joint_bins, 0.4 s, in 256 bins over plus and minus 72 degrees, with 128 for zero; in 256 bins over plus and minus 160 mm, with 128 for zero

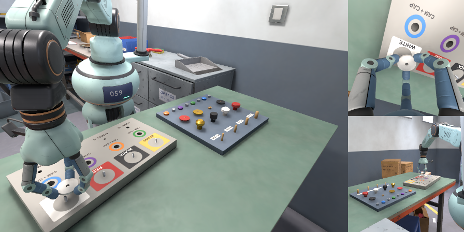R joints 28 59 52 4 62 -129, 579 -315 66, 0 0 -100, -16 99 0, 33, tips 0 -24 146, 22 13 146, -21 13 146. Torso joints 282. Base. Camera 922 -316 383, -70 53 -47, 59 81 4

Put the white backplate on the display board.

129 132 123 128 130 127 32 128 128 128 127 127 128 127 127 128 128 128 128 128
